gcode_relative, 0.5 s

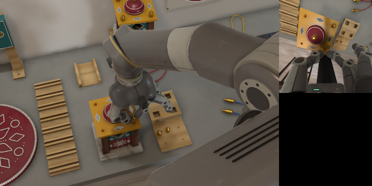R 420 59 1012, 0 -5 -100, 2 -100 5, 7, tips 0 -18 176, 30 92 177, 0 12 177, -30 93 177. Base. Camera -81 334 1931, 50 -29 -82, -49 -87 1

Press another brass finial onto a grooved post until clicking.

G91 G1 X-1.3 Y-1.5 Z-16.2 A0.0 B0.0 C0.0 S0.0
M100 (thumb) 0.0 1.2 -0.4
M100 (index) 0.0 2.5 -0.2
M100 (middle) 0.0 -0.2 0.6
M100 (ring) 0.0 1.6 0.1
